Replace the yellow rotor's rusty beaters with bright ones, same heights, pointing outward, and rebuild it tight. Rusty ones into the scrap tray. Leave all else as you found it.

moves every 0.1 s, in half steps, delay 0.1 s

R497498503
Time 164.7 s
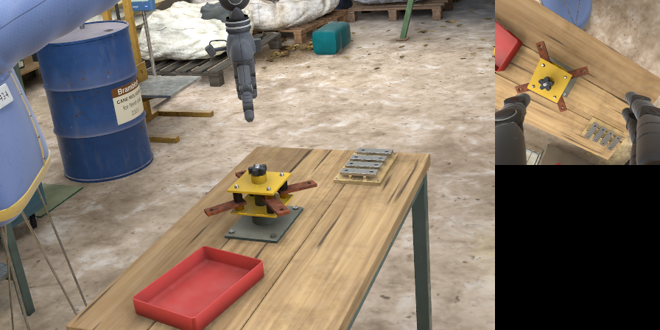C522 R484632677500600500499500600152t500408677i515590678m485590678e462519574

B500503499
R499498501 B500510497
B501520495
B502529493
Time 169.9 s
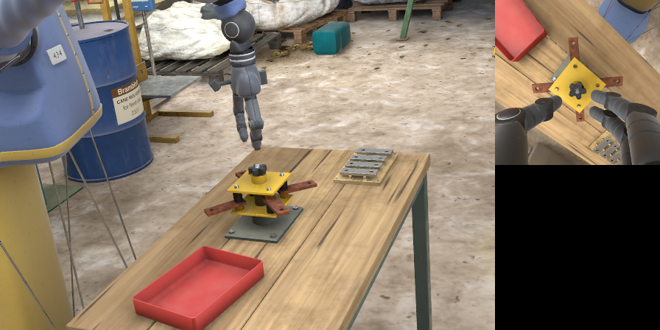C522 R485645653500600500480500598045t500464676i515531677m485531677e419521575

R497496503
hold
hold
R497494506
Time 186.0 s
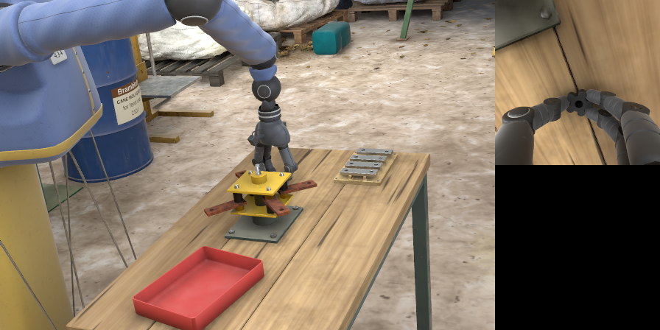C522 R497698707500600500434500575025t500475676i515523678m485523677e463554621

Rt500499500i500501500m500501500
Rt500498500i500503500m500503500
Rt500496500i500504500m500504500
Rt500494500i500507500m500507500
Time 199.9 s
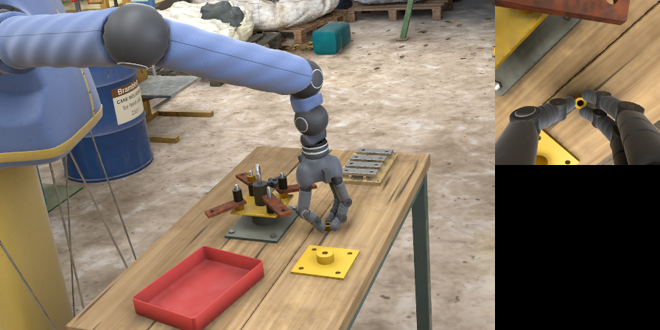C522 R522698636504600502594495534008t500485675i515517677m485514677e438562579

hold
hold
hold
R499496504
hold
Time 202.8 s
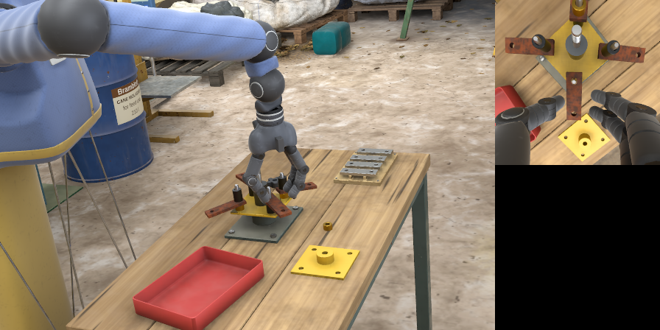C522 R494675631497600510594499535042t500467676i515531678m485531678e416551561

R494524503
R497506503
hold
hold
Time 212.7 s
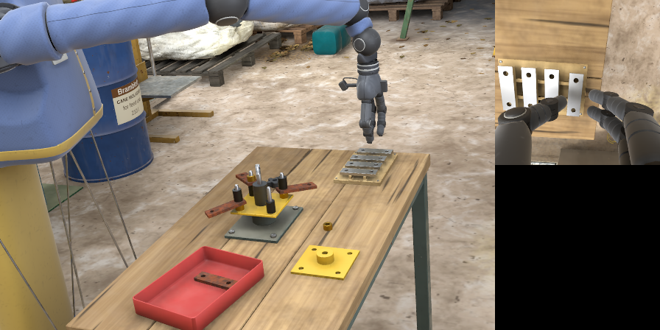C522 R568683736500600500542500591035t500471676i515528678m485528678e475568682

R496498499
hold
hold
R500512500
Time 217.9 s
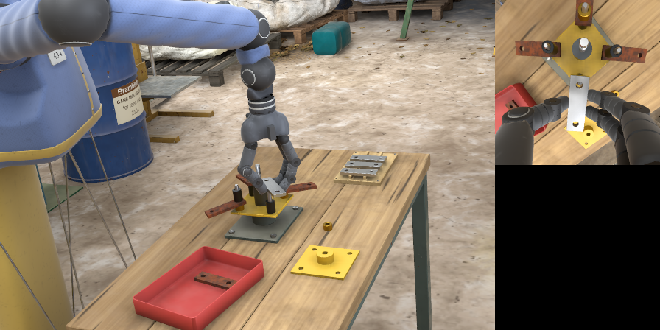C522 R493668631500600500594500534024t500476675i515523677m485522678e417546563

R500494506
hold
hold
hold
R500500500500498497500
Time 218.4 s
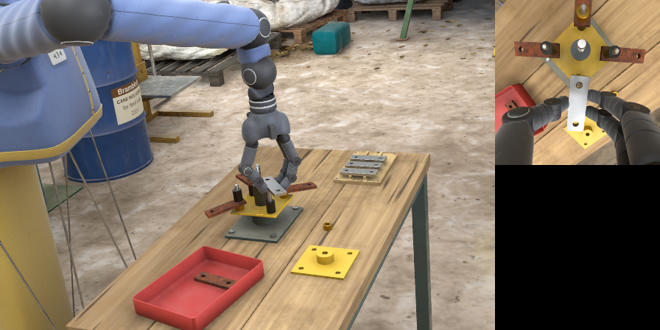C522 R493667632500600500594500534024t500476675i515523677m485522678e417545564

R500506500499496496500
R497514500500496497500
R499518501
R499510501
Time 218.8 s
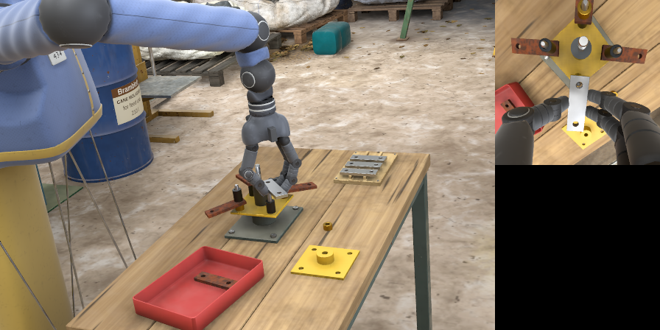C522 R493669631501600500593499536024t500476675i515523677m485522678e417547563

hold
R497496503t500518494m500484494
hold
hold
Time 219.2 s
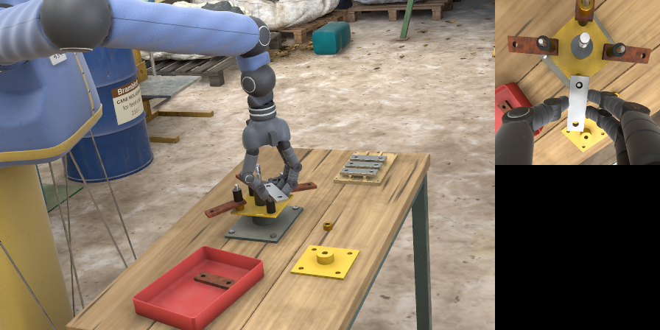C522 R493671631502600500593498536024t500476676i515523677m485522678e417548563

hold
R500512503
R500528503
R499534501
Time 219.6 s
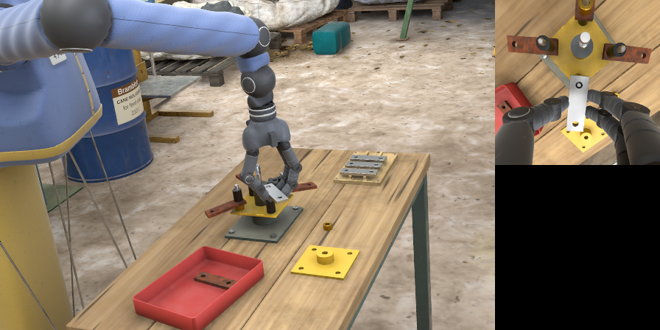C522 R493674631501600500593499536024t500476676i515523677m485522678e418550563

R499526501e507516501
R497514503e504508501
hold
hold
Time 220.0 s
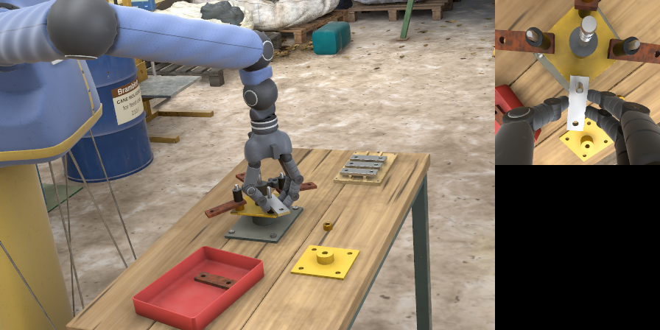C522 R493679631501600500593499536024t500476676i515523677m485522678e419552563

hold
Rt500514495i500488496m500488496
R500496503t500505499i500496499m500496499
Rt500499500i500501500m500501500
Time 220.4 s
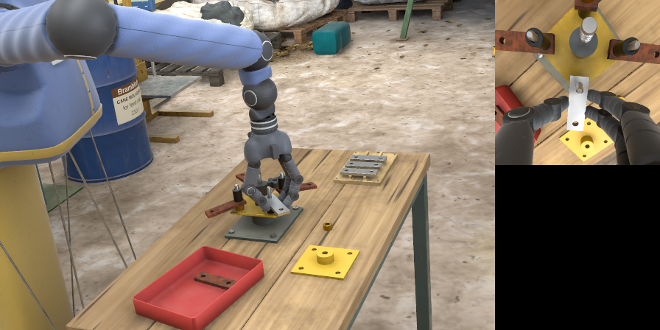C522 R493679631501600501593498536024t500476676i515523677m485522678e419552563

Rt500498500i500502500m500502500
Rt500497500i500503500m500503500
Rt500497500i500504500m500504500
Ri500503500
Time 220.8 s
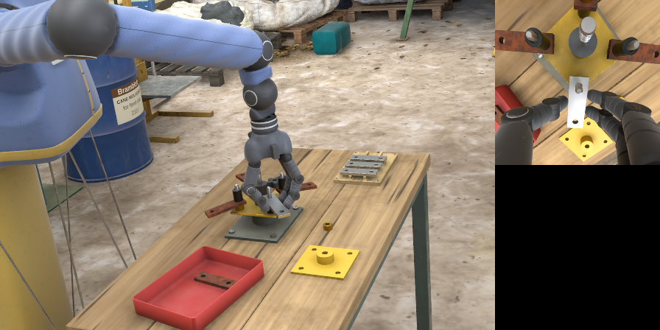C522 R493679631501600501593498536030t500472677i515525677m485525678e419552563

Rm500503500
Rt500499500i500501500m500502500
R500486503t500499500i500501501
R503470503t500499500m500501500
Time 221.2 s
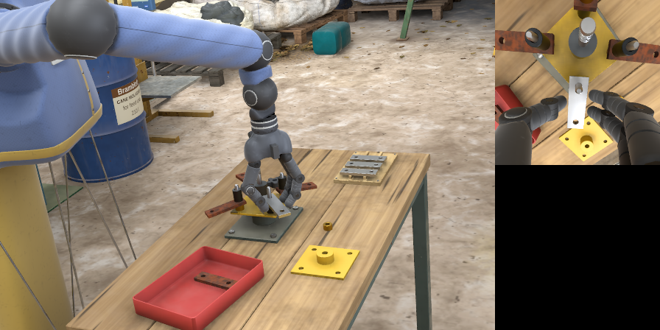C522 R493679631501600500593498536035t500470677i515528678m485528678e419551563

R525456506t500499500i500501500
R562448511499502501500e537476534
R593466520e564484555
R610506522499502501500e579506568
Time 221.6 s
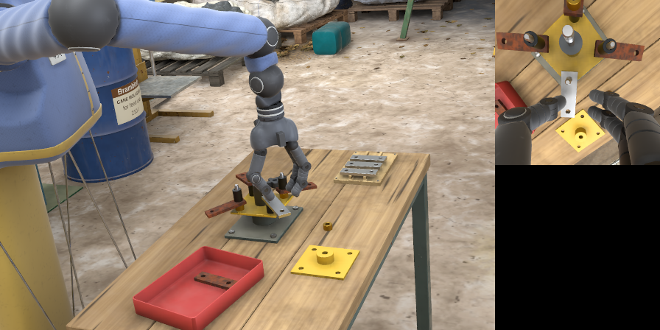C522 R503670633501600500593499536037t500469677i515529678m485529678e426547570

R598550518e576530565
R568582511
R534584506499500499500
R511564503
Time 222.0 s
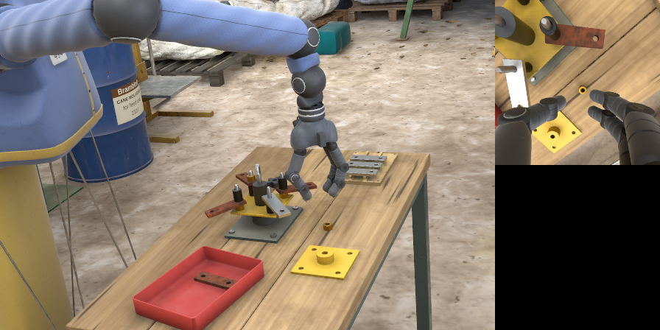C522 R522682636499600500594501535037t500469677i515529678m485529678e439555581

R500536503500500497500
R494514503
hold
hold
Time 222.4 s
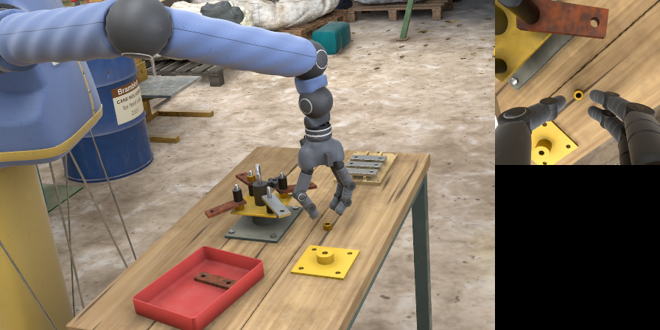C522 R522689636500600500594500535037t500469677i515529678m485529678e440558581

hold
R500508500t500501500m500499500
R499518501t500507498i500496499m500495499
R499524501t500504500i500497500m500497500
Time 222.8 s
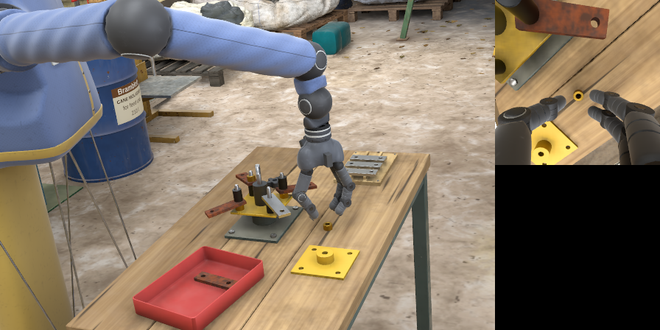C522 R522691636500600500594500535037t500470677i515529678m485529678e440560581

R499524501t500505499i500497500m500496499e508516506
R497524503t500511497i500492498m500491498e510512510
R497522503t500501500i500499500m500499500e508516508
R497514503t500505499i500496499m500496499e503520500
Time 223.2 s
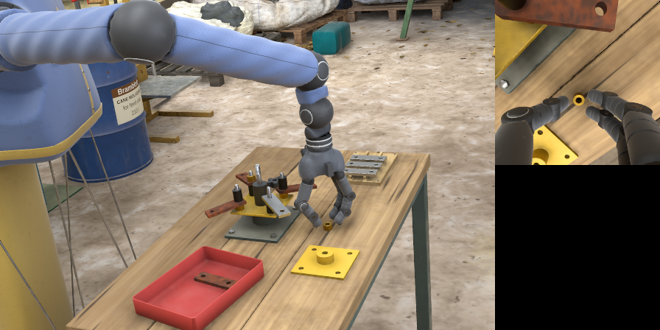C522 R523696636500600500594500535025t500476675i515525677m485524677e441561582

Rt500494502i500503501m500504501e501512499
R499498501i500502501m500503501
hold
Rt500503501i500498501m500497501
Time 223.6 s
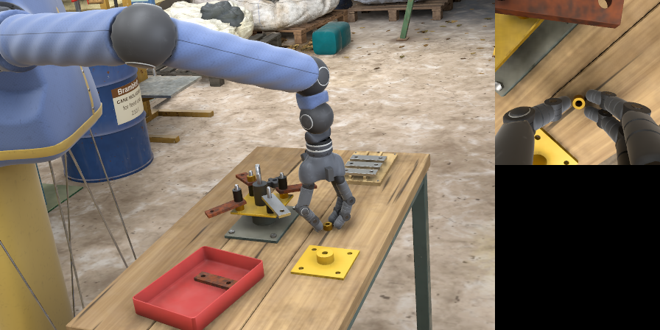C522 R522699636500600500594500535025t500476676i515524677m485523677e441563582

Rt500511500i500489500m500489500
hold
Rt500507497i500494498m500494498
Rt500514494i500490496m500489496
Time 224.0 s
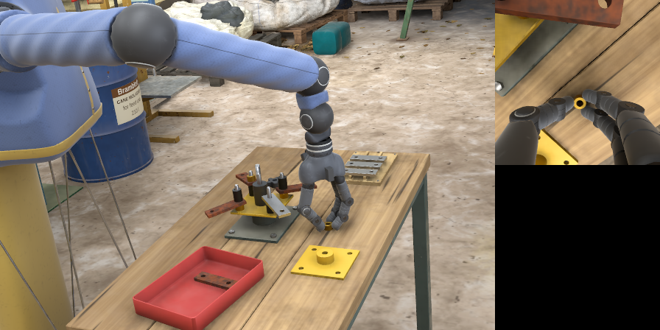C522 R522698636500600500594500535011t500483676i515516678m485516678e441563582

Rt500518491i500487494m500486494
R497494503i500486495
R496478501t500516493m500486495
R496454501t500516493i500486495m500485494
